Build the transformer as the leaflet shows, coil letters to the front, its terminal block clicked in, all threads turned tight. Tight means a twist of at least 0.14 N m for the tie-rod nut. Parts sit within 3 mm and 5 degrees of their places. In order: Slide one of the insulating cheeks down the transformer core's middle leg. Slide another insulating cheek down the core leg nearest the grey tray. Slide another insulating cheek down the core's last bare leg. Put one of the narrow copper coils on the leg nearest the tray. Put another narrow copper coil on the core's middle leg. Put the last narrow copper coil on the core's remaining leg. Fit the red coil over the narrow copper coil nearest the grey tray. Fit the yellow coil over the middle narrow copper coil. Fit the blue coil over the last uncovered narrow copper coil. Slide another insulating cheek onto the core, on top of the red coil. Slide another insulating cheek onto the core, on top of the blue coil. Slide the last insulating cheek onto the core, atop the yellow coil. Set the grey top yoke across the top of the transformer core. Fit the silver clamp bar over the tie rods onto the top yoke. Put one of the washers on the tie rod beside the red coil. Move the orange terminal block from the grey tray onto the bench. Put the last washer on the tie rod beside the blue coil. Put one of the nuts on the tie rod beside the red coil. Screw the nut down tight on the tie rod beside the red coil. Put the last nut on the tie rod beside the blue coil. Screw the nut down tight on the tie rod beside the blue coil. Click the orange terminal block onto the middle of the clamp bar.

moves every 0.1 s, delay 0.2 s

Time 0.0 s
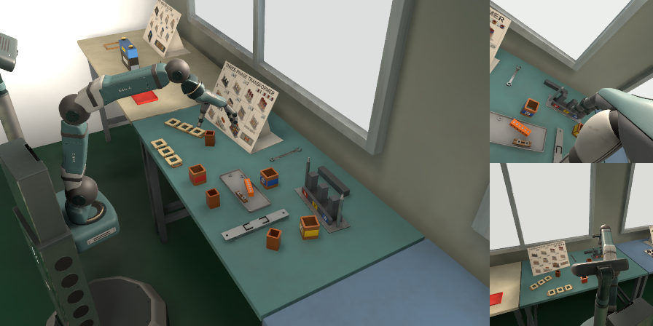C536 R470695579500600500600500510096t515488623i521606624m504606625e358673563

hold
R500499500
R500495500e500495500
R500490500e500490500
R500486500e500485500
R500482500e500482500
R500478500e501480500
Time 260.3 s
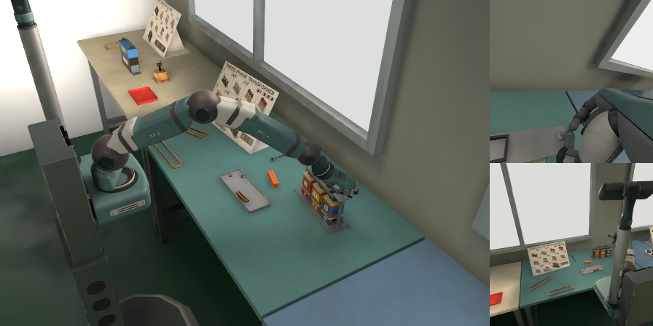C536 R578744540511596524594498467003t518534606i518559608m506544568e465655533

R502502505500499500500
R501502503
hold
hold
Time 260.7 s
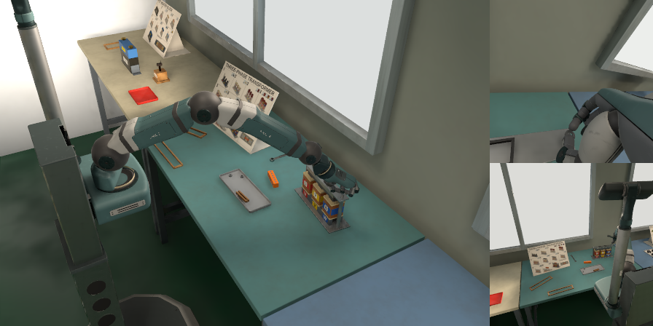C536 R579745542510596524595498468003t518534606i518559608m506544568e466656534

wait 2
R499501500
R499503500
R500504500
R500504500
hold
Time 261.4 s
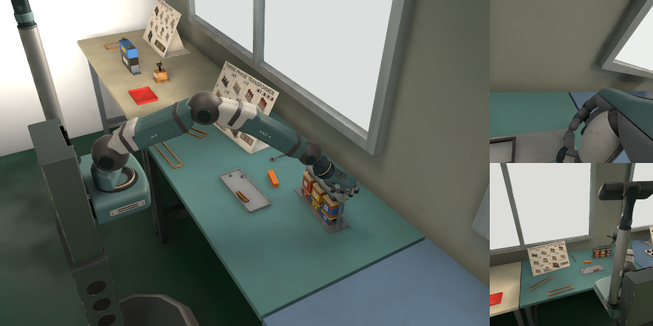C536 R579746542510596524595498468003t518534606i518559608m506544568e466656534

hold
hold
R500502500
R500505500
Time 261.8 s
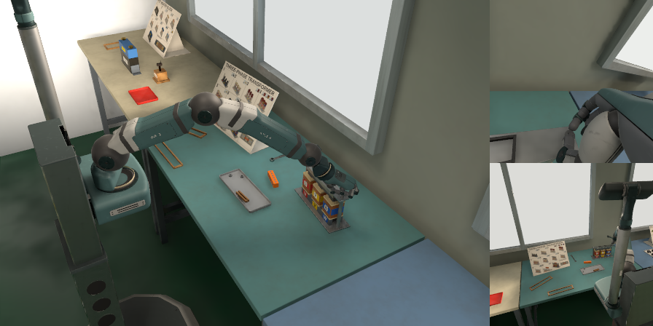C536 R579747542510596524595498468003t518534606i518559608m506544568e466657534

R500506500
R500505500
hold
hold
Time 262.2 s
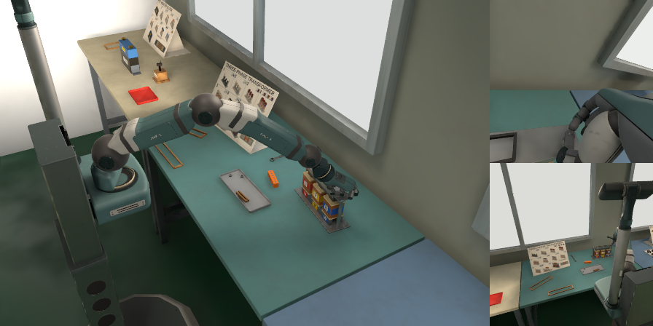C536 R579748542510596524595498468003t518534606i518559608m506544568e467658534

hold
Rt500501500i500499500
Rt500499500i500499500
Rt500498500i500502500
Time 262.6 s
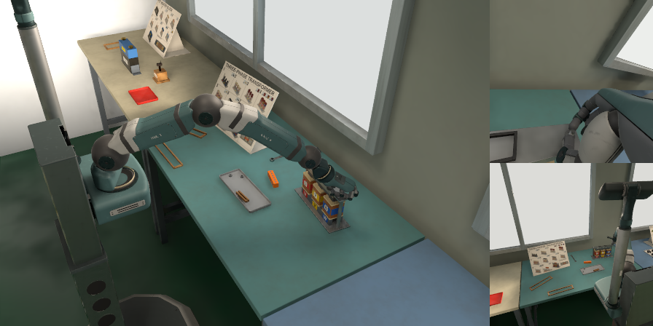C536 R579749542510596524595498468003t518534606i518559608m506544568e467658534

Rt500497500i500503500
Rt500498500i500504500m500500501
Rm500500503
Rm500500505
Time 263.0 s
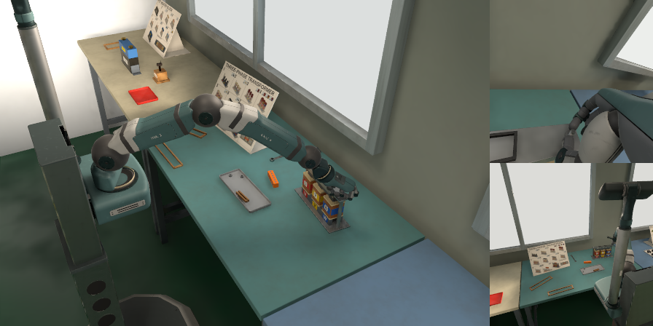C536 R579749542510596524595498468005t518532606i518561608m506544568e467658534

hold
Rm500500503
hold
Rm500500501
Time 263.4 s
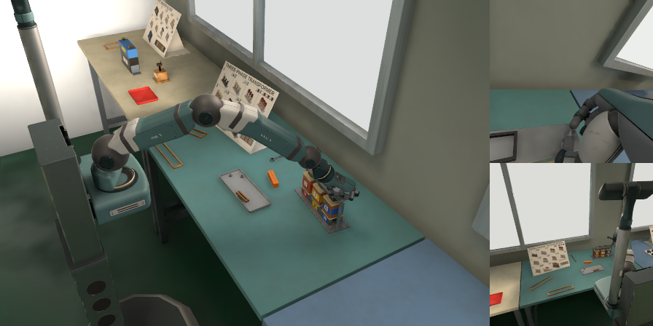C536 R579749542510596524595498468007t518531606i518563608m506544572e467658534

R495492503500499501500t498489501i498511499
R488478508499498501500t497483507i497522510m500500501
R476471517498495501500t498480514i497525517
R462475528497492503500t500482516
R453486536496489505500
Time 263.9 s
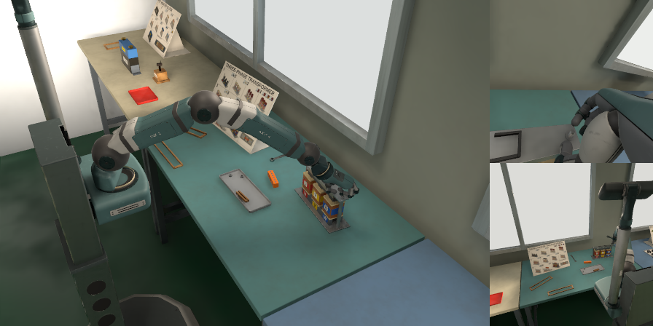C536 R575743544509597524596498471027t516519610i515579615m506544574e463650536

R448497540495486506500
R446508541494485506500t500498501
R446516541494484506500t500499500
R446520542494484506500t499499500
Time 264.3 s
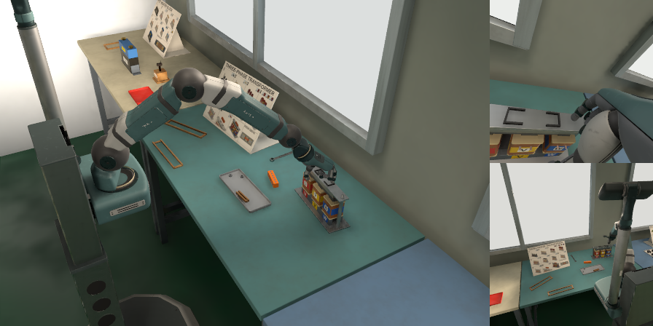C536 R554739559500598518599502488048t516504624i515591625m506544574e452636542

R447522542494483506500
R447523542494483506500
R447523542494482506500
R446523542494481505500
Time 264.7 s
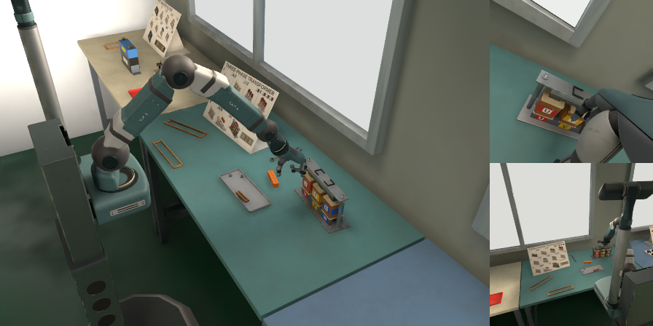C536 R531747575489599507599510512049t515503624i515591625m506544574e446632549

R446523542494480505500
R446523542495480504500
R447523542495481504500
R451521538496482503500
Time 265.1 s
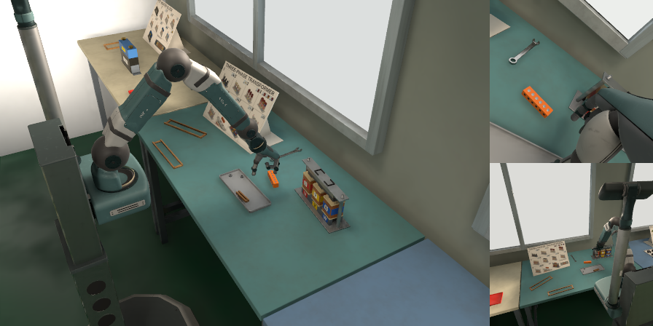C536 R511756589483598496592517535049t515503624i515591625m506544574e443631556

R457520533497485502500
R465519527499489501500
R474518520500493501500
R484513513
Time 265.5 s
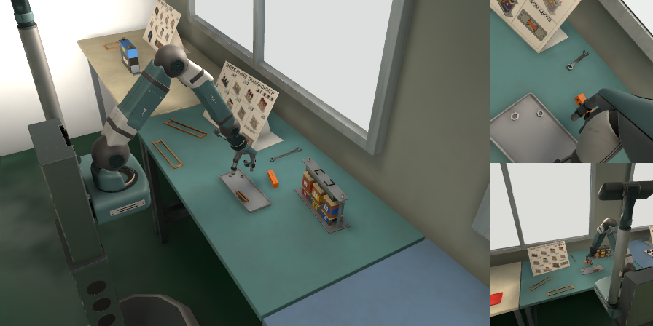C536 R491765604482597485579523556049t515503624i515591625m506544574e439633566

R492507506500499501500
hold
hold
hold
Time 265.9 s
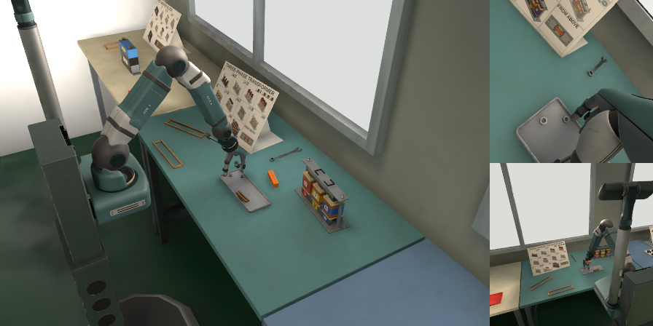C536 R483770609482597483575525561049t515503624i515591625m506544574e439635571

hold
R501506500
R501513500
R501515500
R501513500
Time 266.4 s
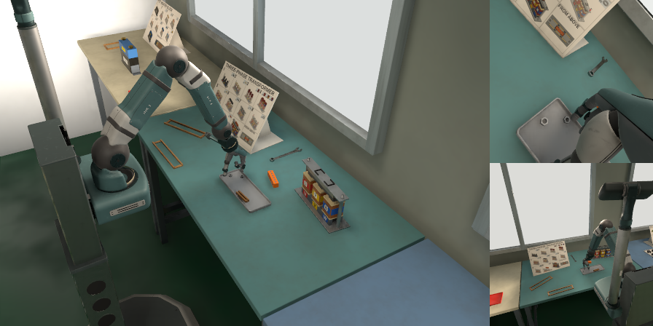C536 R483771609482597483575525561049t515503624i515591625m506544574e439636571

hold
R499503499500500500500
hold
R499503499i501501500
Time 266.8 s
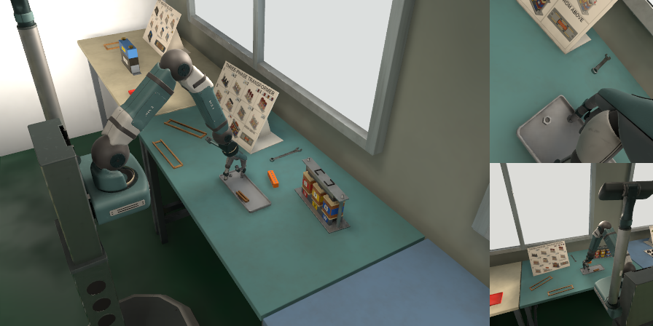C536 R483776610482597484575524561048t515503624i515590625m506544574e442639573

hold
R496503497
R493503495
R490503493i501500501
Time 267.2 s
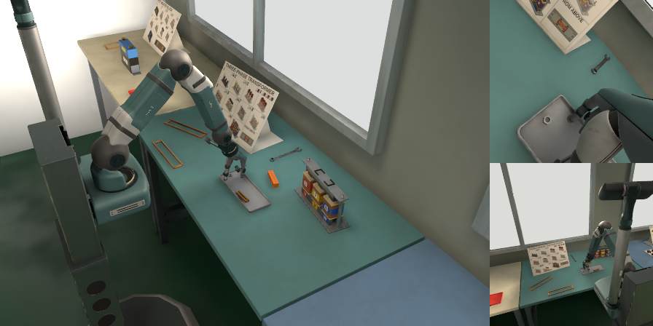C536 R483776609483597484575523561048t515503624i515590625m506544574e442639573

R489503492i501498501
R489503493i501497501
R490502493i501496501
R490502493
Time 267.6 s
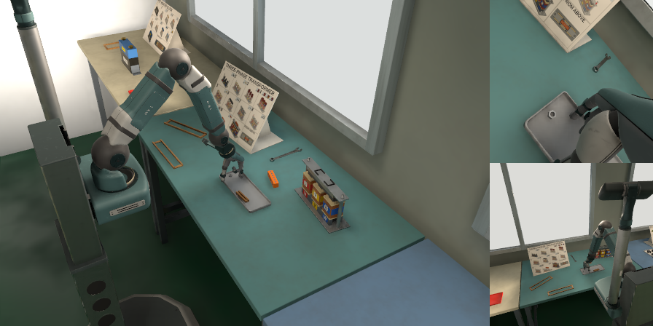C536 R480776607483597484576523561050t515503624i515593625m506544574e441638572

R491502494
R494503496i500496500
hold
hold
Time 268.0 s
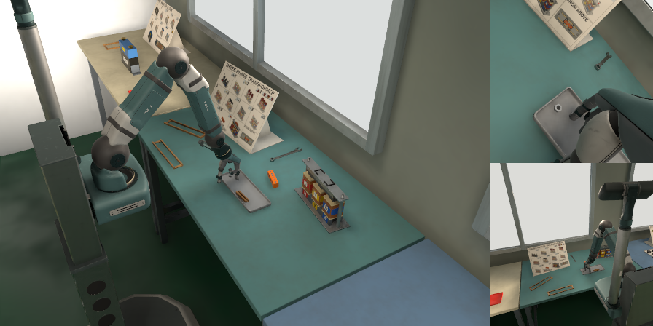C536 R477776605483597484576523561049t515503624i516591626m506544574e440637572

hold
R500494499501504501500
R502488499504509500500
R506491500509515499500i500501500
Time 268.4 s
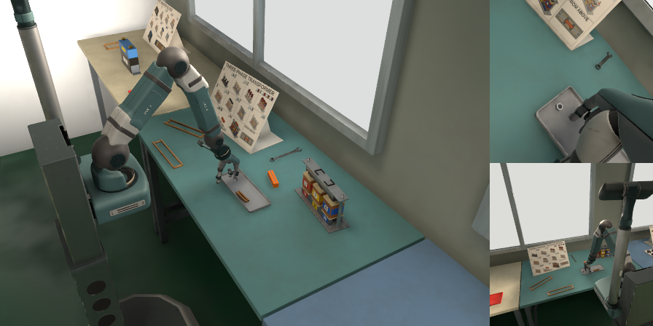C536 R476776605483597484575523561048t515503624i515589625m506544574e440637572

R509499500513521498500
R510505500516525499500i500502500
R509505500518525499500
R509505500517522499500
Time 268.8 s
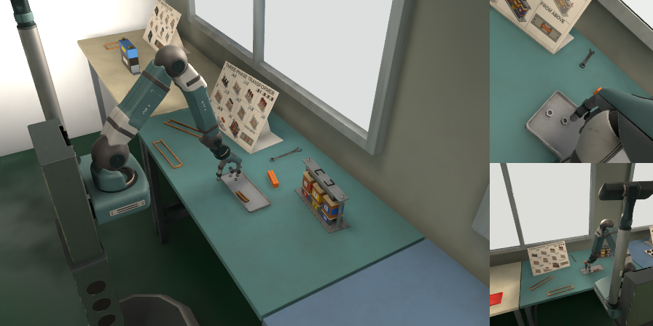C536 R479773605482598501587515546048t515503624i515589626m506544574e439635570

R509506500515518499500t500502499i500497496
R507510500512514499500t501508493i500489483
R505512500509510499500t501512484i501489483
R503508500505505500500t500510484i501491487
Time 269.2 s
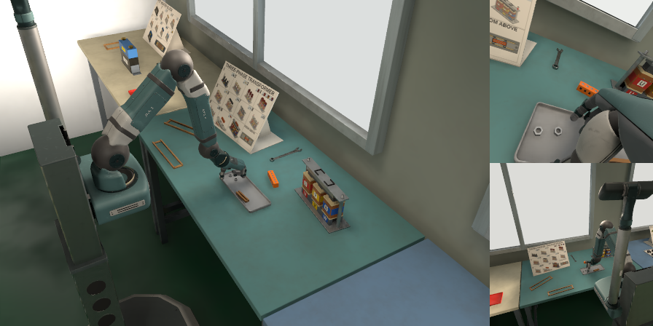C536 R483775607488595530598507518047t515504624i516589625m506544574e443639570

R501503499t500508489i501491496
Rt501510495i501490499
Rt501511498i500495500
Rt501509499i501495500
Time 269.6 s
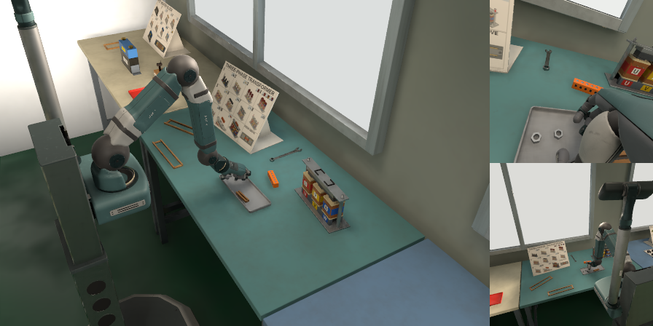C536 R484779607492592539599505509027t516517608i516574608m506544574e447644572

Rt499497500i500499500
Rt499495500i500497499m500500497
R500500500500500500500t500499500i500498500m499500500
Rt501503500m500500501
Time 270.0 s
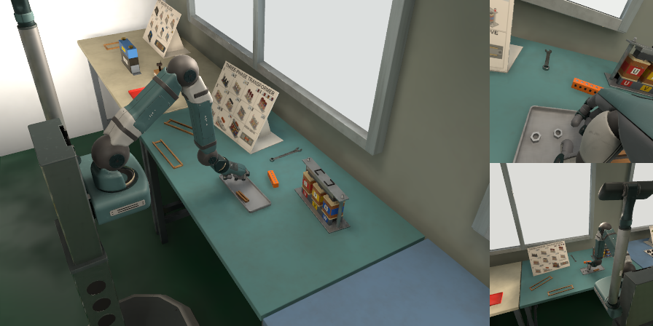C536 R484779607492592539599505509014t517527606i517567608m506544574e447644572

Rt501504500
Rt500501500
Rt500502499i500497499m500500498
Rt500500499i500499500m499500500
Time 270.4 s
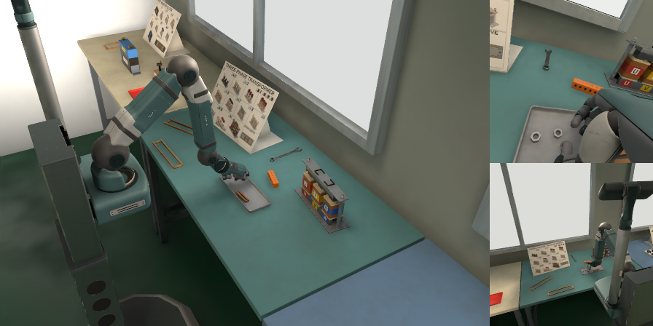C536 R484779607492592539599505509013t517526606i517566608m506544574e447644572

Rt500502499i500497499m500500498
Rt501502500i500501500m500500501
hold
Rt500501501
hold
R500501501
R501503505501500500500
